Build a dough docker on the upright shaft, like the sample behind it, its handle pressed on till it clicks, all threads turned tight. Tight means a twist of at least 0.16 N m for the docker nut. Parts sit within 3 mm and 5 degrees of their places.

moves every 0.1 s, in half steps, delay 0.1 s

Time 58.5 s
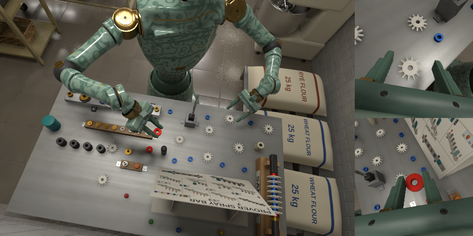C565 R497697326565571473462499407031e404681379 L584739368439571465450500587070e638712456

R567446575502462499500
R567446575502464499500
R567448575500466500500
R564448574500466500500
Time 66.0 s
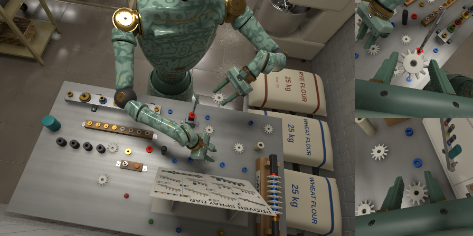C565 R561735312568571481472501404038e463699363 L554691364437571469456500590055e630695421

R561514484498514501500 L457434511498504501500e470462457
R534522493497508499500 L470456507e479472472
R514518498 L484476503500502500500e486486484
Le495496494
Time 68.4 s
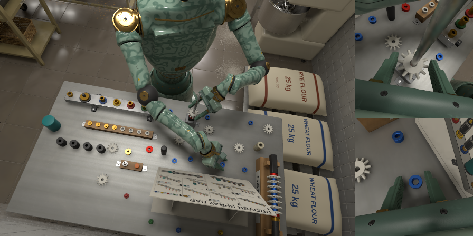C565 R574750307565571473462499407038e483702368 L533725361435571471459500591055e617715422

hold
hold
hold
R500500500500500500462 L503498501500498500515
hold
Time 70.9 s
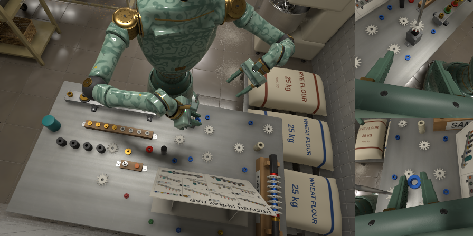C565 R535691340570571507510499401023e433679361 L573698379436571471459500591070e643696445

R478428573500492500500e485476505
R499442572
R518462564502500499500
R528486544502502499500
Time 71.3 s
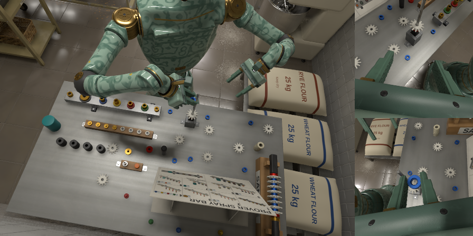C565 R529677353570571510516499401023e430673362 L573697379436571471459500591070e643696446

R530502524
R520504511
hold
hold
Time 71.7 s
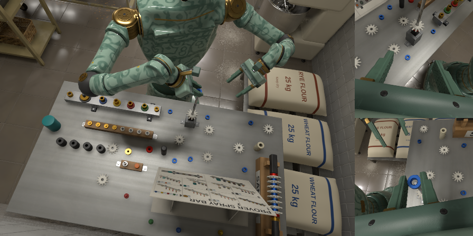C565 R535675361570571511515500401023e434672361 L573698379436571471459500591070e643696446

hold
R500510500 L493514490500502500500
R500520500 L486532478500506500500
R498532501 L475552463500512500500
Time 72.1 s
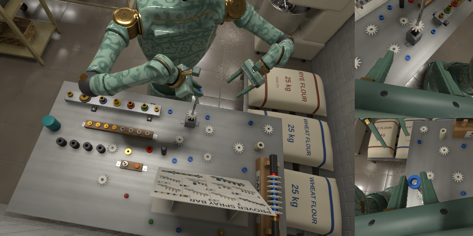C565 R535676361570571511515500401023e434673361 L572699378435571471459500591070e643697445

R498544501 L467566451499516498500
R498570501 L463574446499516498500
R498592501 L463578446500516500500
R499604503 L462578445500516500500
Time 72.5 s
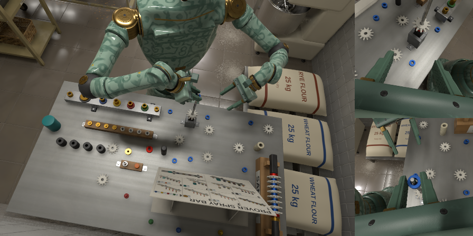C565 R535686361570571510515500401023e431679362 L566712368433571479470500595070e637703437

R499608503 L464578444499516498500
R499606503 L466578447497516499500
R497600503 L469578455497514499500e452526460
R496580502 L480566470499508498500e463524475
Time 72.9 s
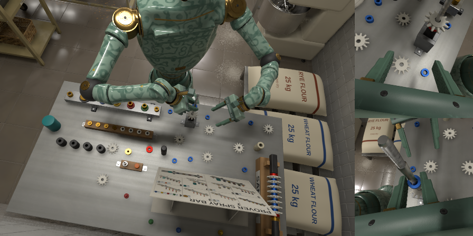C565 R535710361570570511515500401023e428691366 L558729356430571488482500598070e627708426

R498556501 L491546484499504498500
R499528503 L498524495
L500508500
hold
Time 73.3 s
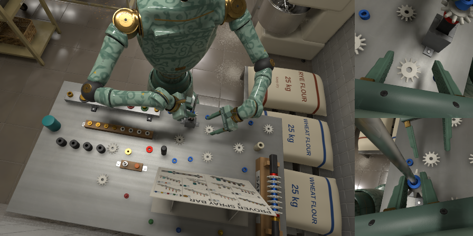C565 R535723361570570510515500401023e426698369 L555740352430571491487500599070e622711423

hold
R501498502500500500515
hold
hold
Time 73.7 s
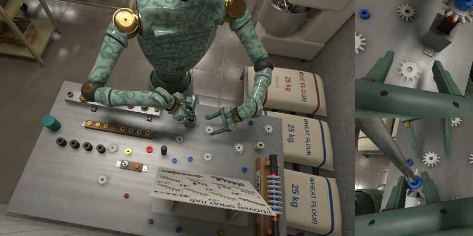C565 R535723361570570510515500401038e426698369 L555740352430571490487500599070e622711423

hold
R496498500 L501500502
R481492497 L503514501500504500500
R463484495500500500532 L503530501500506500500
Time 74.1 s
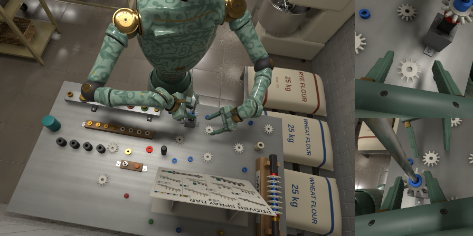C565 R534722361570570510515500401038e426697369 L556741352430571491487500599070e622711423

R434480485 L503536501500506500500
R413484477500502500500 L503538501500504500500
R402498467500504500500 L501534502
R401510461501504502500 L501526502500502500500
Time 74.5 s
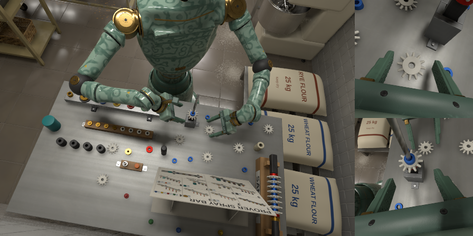C565 R519719357570570509514499401070e415694374 L556749352430571494491500600070e620713423

R402518458501506502500 L500514500
R402520458500506500500 L500504500
R402520458500506500500
R402520458500506500500
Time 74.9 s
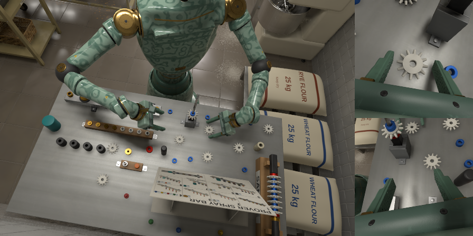C565 R498723347571571506509499400070e401689384 L556751352430571494492500600070e619714423

R404520457500506500500
R404520457500506500500
R403520460501506502500
R403520460501508502500
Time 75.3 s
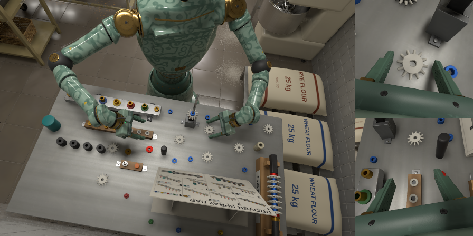C565 R480727339571570503505499400070e394685392 L556751352430571494492500600070e619714423

R404518457500508500500
R404520457500506500500
R406524461501506502500
R414528464499506503500
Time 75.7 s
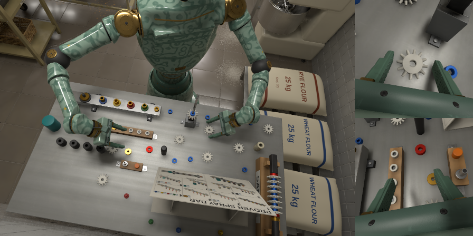C565 R456732328571570500500500400070e391683396 L556751352430571494492500600070e619714423

R440534474
R469536485500502500500
R489522494
hold
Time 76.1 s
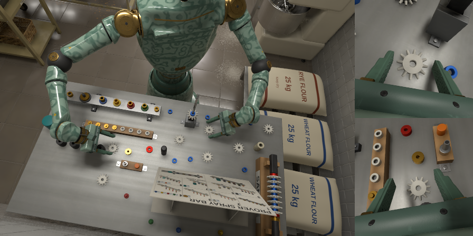C565 R445739323571570498497500400070e392685395 L556751352430571494492500600070e619714423

R501500502
hold
R501500502
hold
L501498502500500500460
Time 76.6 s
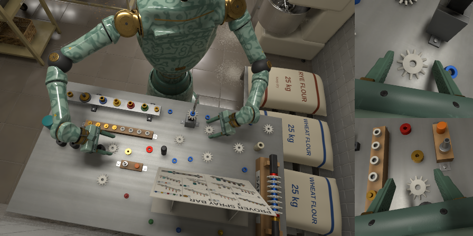C565 R445739323571570498497500400070e392686394 L556751352430571494492500600070e619714423

L501500502500500500460
L500500500500500500460
L500500500500500500490
L498488501500500500490
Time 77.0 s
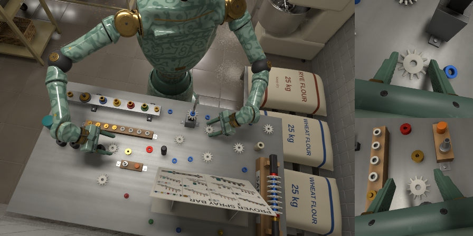C565 R445739323571570498497500400070e392686395 L556751352430571494492500600055e619714423

L498470501500500500490
L496442502500498500500
L495414502
L489398505500498500500
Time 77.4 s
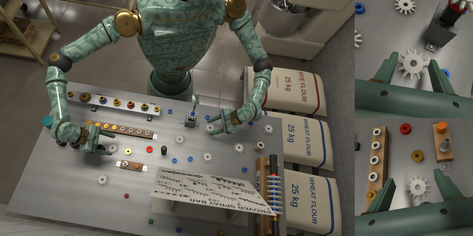C565 R445739323571570498497500400070e392686395 L556745352430571493491500600055e621712422

L484394507500496500500e509470485
L482394508501494502500
L482392508501494502500
L482392508
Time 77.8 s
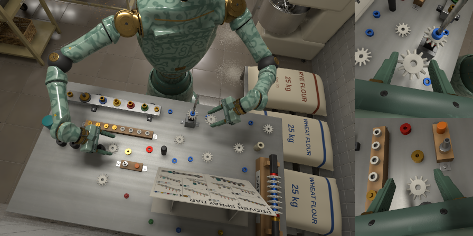C565 R445739323571570498497500400070e392686394 L552720353430571491487500599055e623705419

L482392508498496501500
L482394508499494503500
L482394508501494502500
L480394509500494500500e484448470
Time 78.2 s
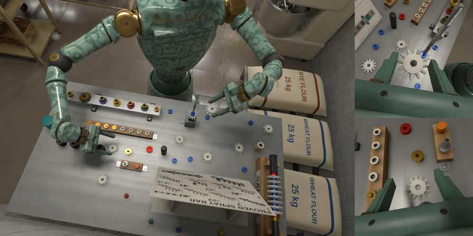C565 R445739323571570498497500400070e392686394 L549700355430571488483500599055e624694414

L478394510500494500500e482448471
L475402518501488502500
L470420526501480502500
L465452529498476501500
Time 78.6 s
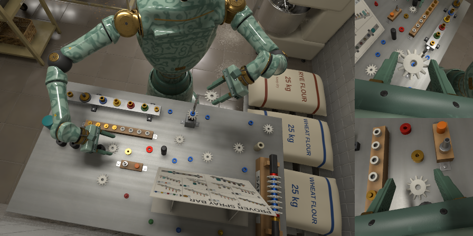C565 R445739323571570498497500400070e392686394 L544675358432571482475500597055e621683408

L460494524500476500500
L460520513501480502500
L463526501
L474518496500496500500
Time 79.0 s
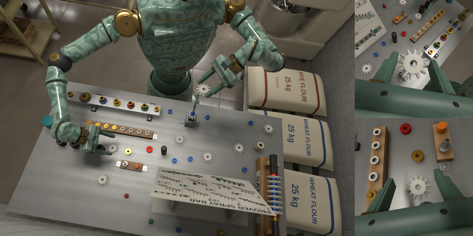C565 R445739323571570498497500400070e392685395 L535675361435571471459500591055e618682406

hold
L498500501
hold
hold
L500508500
